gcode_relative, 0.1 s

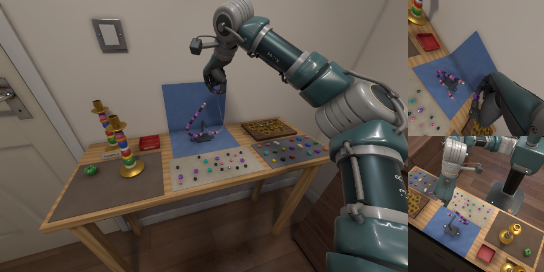R 617 -231 236, -2 -25 -97, 96 26 -9, 4, tips 18 33 106, 18 60 108, 6 44 65, -10 41 58, -22 41 52. Base. Head -18 33. Camera 138 -30 401, 79 -25 -55, -30 -95 0

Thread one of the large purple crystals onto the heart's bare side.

G91 G1 X2.9 Y-1.6 Z-3.7 A-0.4 B0.2 C0.0 S0.0
